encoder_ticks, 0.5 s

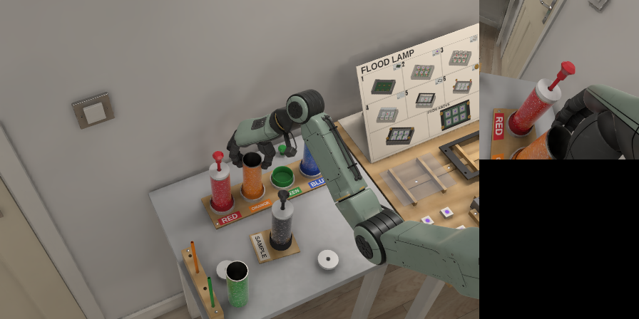R joints -18 36 83 25 -90 -38, 679 301 152, 2 0 -100, 46 89 1, 45, tips 20 22 148, 31 86 150, 8 86 150, -14 52 67. Torso joints 660. Camera -217 495 1339, 60 -11 -79, -21 -98 -2
1843,2455,2998,2333,1022,1612,45,20,22,148,31,86,150,8,86,150,-14,52,67,660

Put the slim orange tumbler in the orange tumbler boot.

1842,2455,2998,2333,1022,1612,69,19,9,149,31,100,150,8,101,150,-13,49,75,660
